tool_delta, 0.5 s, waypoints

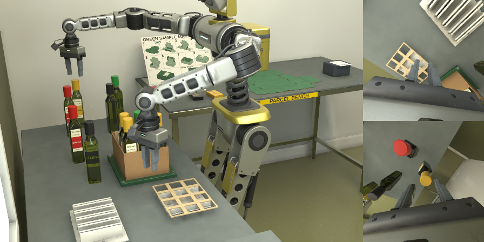R -493 500 1976, 1 100 0, -86 1 51, 56. L -109 600 1223, 0 100 0, -76 0 65, 22. Base. Camera 1522, -1 35 94, 100 3 0

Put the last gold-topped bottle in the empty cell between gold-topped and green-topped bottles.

R498506506499501501500 L500500500 B500500500
